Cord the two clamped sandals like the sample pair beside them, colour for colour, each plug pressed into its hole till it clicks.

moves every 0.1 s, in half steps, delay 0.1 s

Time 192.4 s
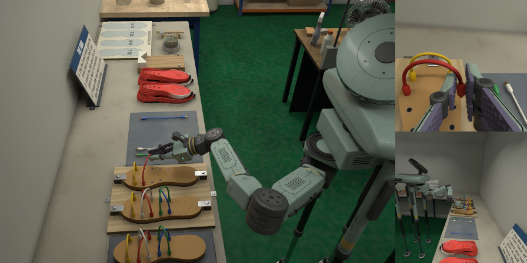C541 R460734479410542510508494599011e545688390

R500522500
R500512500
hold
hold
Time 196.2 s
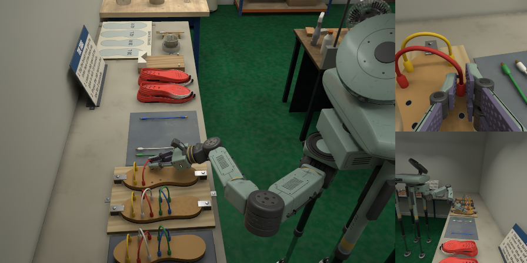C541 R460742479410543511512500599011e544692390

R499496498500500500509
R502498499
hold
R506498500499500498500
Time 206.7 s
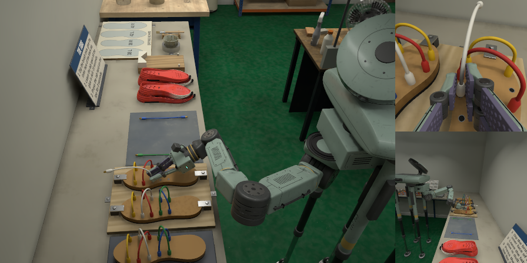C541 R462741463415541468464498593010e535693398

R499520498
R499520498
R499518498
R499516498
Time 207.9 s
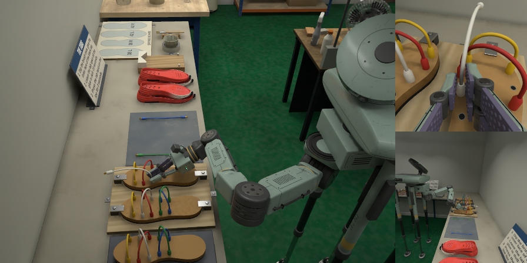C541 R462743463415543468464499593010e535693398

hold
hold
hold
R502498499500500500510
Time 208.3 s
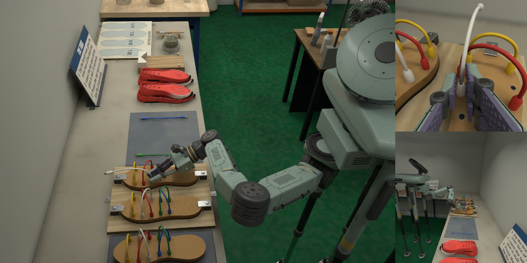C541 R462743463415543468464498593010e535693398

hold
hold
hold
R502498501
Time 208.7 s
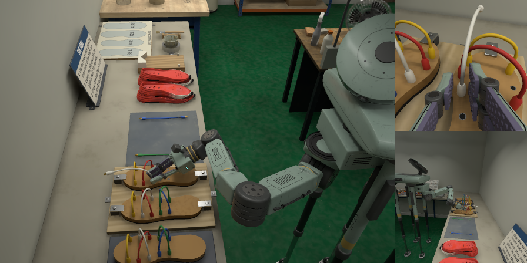C541 R462742463415542468464498593020e535693398

R510490506503500495500
R520480511505500488500
R532468518507500481500
R534458519514496477500
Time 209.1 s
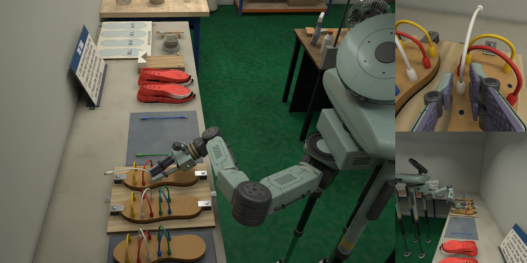C541 R465739465418548469464498593020e537691398

R520454513528484480500
R499452504542470488500e498504501
R478454496555456495500
R469458492562446499505
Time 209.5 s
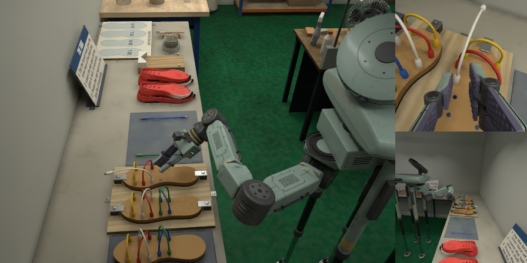C541 R468729467429565472449481584021e536692398

R473468493563438501500e487510512
R481478497561434502500e490494515
R483480499559432502500e497482511
R481484499558430500500e495486512
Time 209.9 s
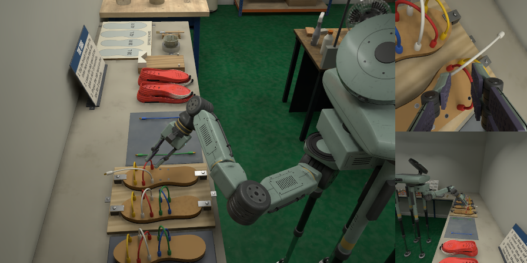C541 R463722466442577475420451534026e534692400

R474486495552430500500e486500518
R462490492548428499500e480508524
R451492489545424498500e482486532
R444492486543420496500e480482539
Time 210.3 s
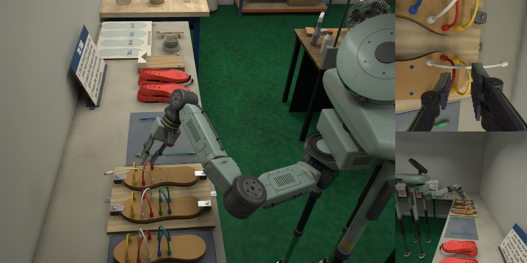C541 R456720465455587479419450469026e530691406

R442490487540420495500e475496544
R443492489538422496500e472508547
R442494487538422496500e474508547
R444498486536424496500e476510546
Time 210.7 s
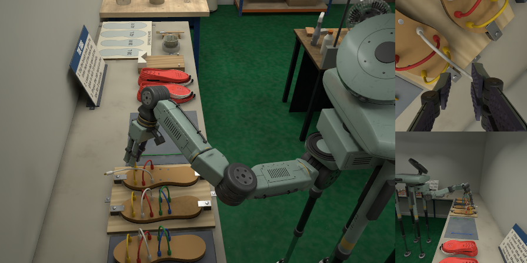C541 R443718462471594484454472416026e524691416

R445508488532424495500e474508555
R452514491523434494500e477504558
R465514493513454494500
R478508496508472498500
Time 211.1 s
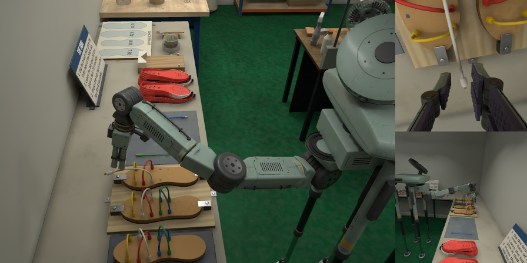C541 R432719459482598493502493400026e519692429

R489504497
hold
hold
R496522499500498500500
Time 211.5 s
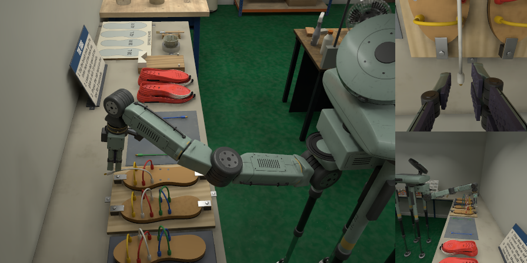C541 R430720459483598494511496401026e519692430

R491544498
R489546497501498498500
R493534498
R498518501
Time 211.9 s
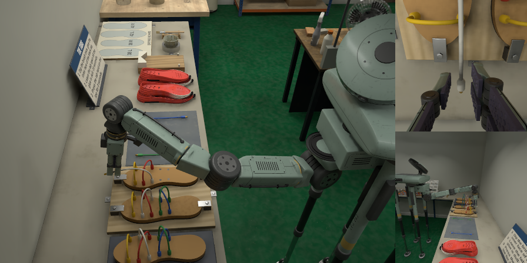C541 R429728459484599494512496401026e517697430

hold
hold
R500500500500500500474
hold
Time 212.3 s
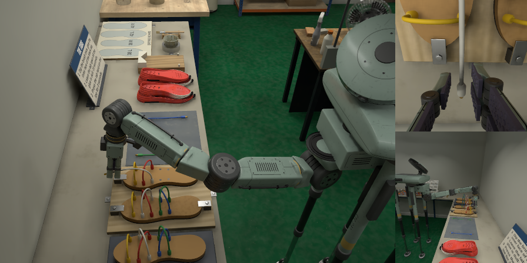C541 R429729459484599494512496401025e518698429

hold
hold
hold
hold
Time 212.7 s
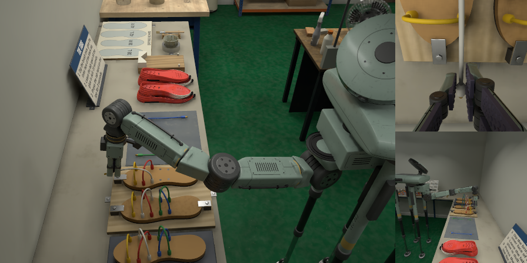C541 R429729459484599494512496401011e517698429

hold
hold
hold
hold
R507484504492510502500
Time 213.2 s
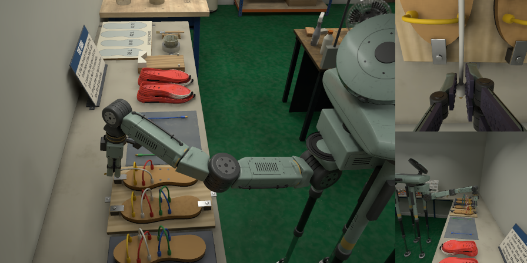C541 R429729459484599494512496401010e517698429

R518466514484522502500
R532450524473538501500e507460504
R541444536464552498500
R549458549455564494500
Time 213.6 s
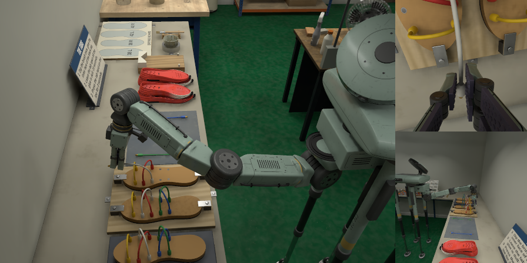C541 R435720464480596480485477404010e519690430

R551480556449568489500
R550496559446566484500
R547504557445564480500e499476542
R541514544441564475500e498478544
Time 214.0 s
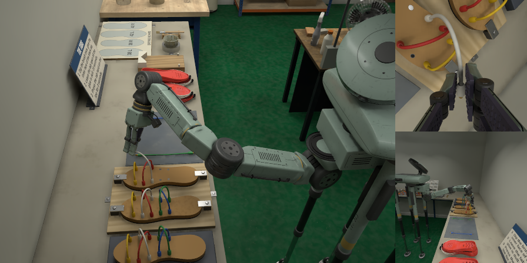C541 R446718476473585455439449439010e519685436

R533520530439562469500e497486542
R522524519440558463500e496490547
R512528513439554459500e500486552
R505530509436550456500e502486558
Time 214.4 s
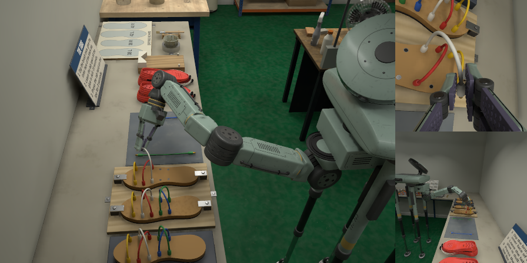C541 R451723481468567432411455497010e519682446

R500530508438544455500e500492560
R497534505444536455500e499500556
R497538503454528461500e496512545
R500542500470518475500e494518524
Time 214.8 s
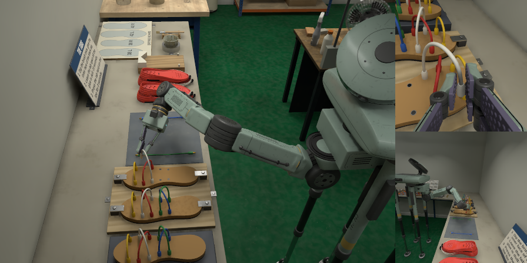C541 R450730482466546418407492535010e519682458

R503542497487508489500
R507530494497502497500
R506520492
R505510495
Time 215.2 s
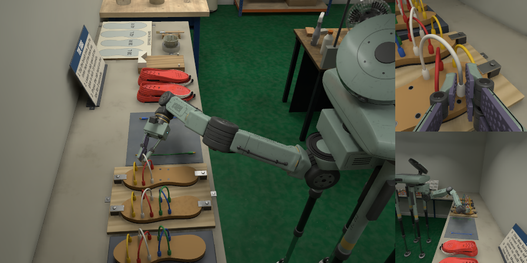C541 R451737481465542416408500539010e518685458

hold
hold
hold
R500504500
R501508502
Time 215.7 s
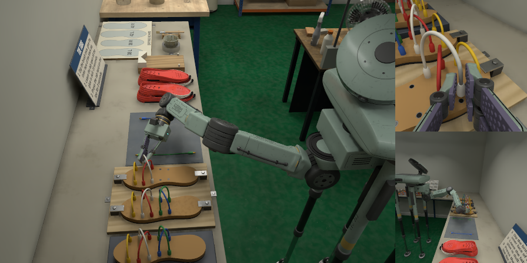C541 R452738481465542416408499538010e517686458

R501510502
R500510500
R499510498
R500510500
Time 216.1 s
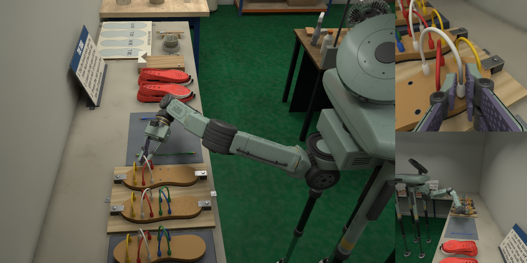C541 R452740481465542416408499538010e517687458

R500508500
R500508500
R500508500
hold
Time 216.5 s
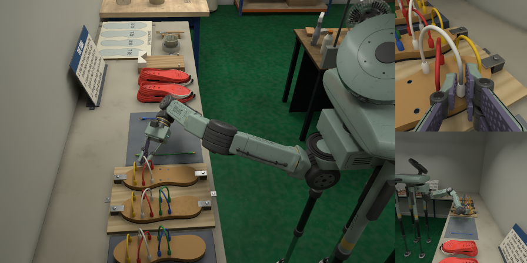C541 R452741481465542416408499538010e517687458

hold
R500510500
R500514500
R500520500
R499524498
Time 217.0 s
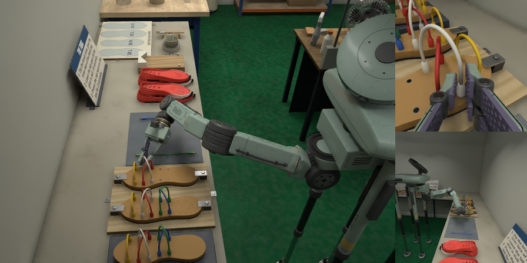C541 R452741481465541416408499538010e517688458

R499528498
R499532498
hold
hold
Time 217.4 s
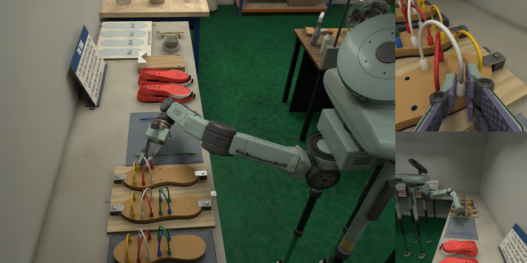C541 R452743481464540416408498538010e516689459

R500510500
R500502500
R500498500
R500494500e502490501
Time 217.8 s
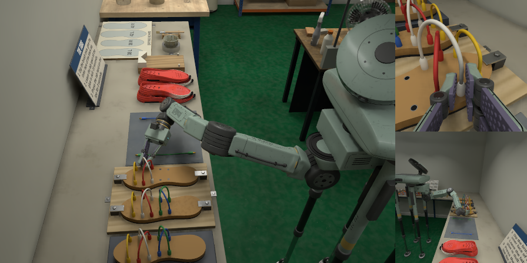C541 R452743481465542416408499538010e516689458

hold
hold
hold
R501494502498500501510
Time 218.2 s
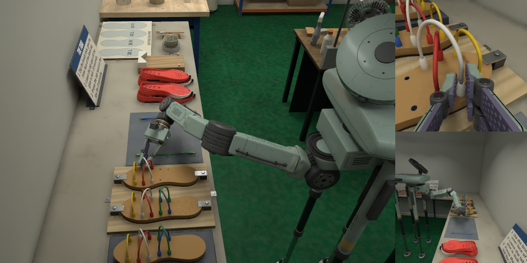C541 R451743481465543417408499538010e517688458

R501494502498500501506
hold
hold
R504500505501500498500
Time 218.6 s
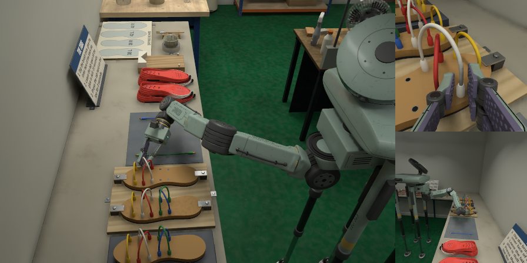C541 R451742481465542416408499538016e517688459

R506494515507500496500
R511486530515500494500
R515478546522500490500
R518476551533502483507
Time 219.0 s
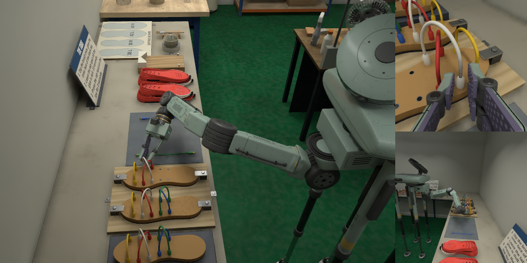C541 R454739488467552421408500539016e517686459

R517478547546504473500e506480478
R518484549554510462500
R521490559557520457500
R527496574553528458500
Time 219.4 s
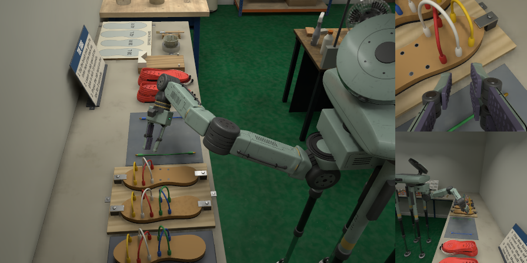C541 R458735499480584450412507547023e518684453

R531498589546534462500
R534500600540540464500e494518516
R537500604536542467500
R537500604532542472500
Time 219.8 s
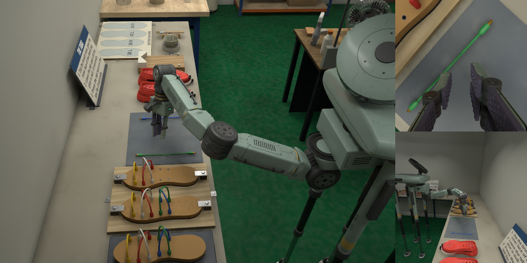C541 R465735520495598482432510573023e516689456

R537504604525544478500
R537504604519544486500e500516560
R537502602514544492500e506508567
R535506594509542495500e509510570
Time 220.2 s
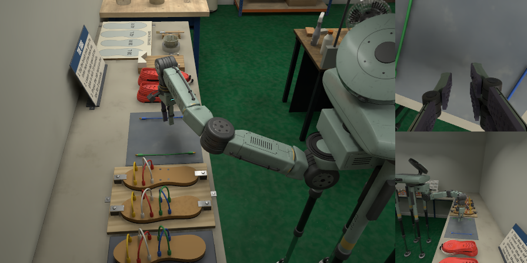C541 R473735543504600497461505592023e516693469

R532516591509540495500e511516570
R527528584508534498500e511518563
R522540571504526499500
R518542557502520499500
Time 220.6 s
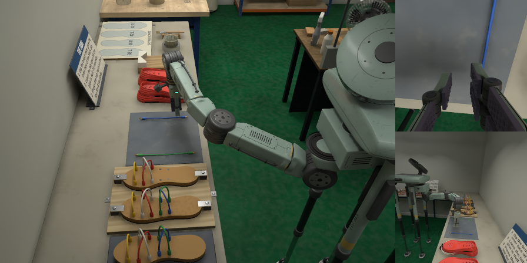C541 R479741561506600500486501599023e519697484

R511534539502512501500
R506518523502508501500
R502506508
hold
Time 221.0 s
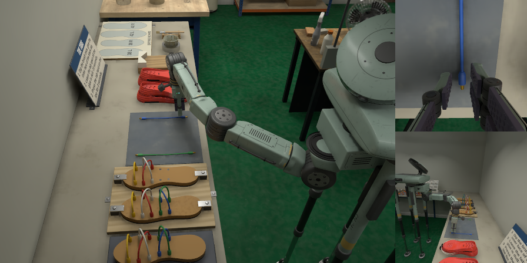C541 R481746567506600500493500600023e520700488

hold
R500518500500496500500
R500536500
R500540500
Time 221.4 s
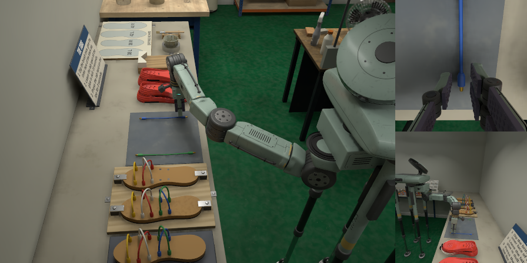C541 R481749567506600500491500600023e519702488

R500530500500498500500
R500516500
hold
hold
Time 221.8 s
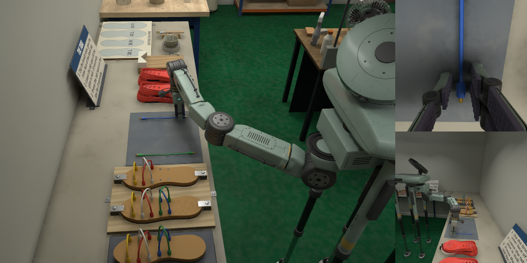C541 R481754567506600500490500600023e519704487

R499500498500500500476
hold
hold
hold
hold
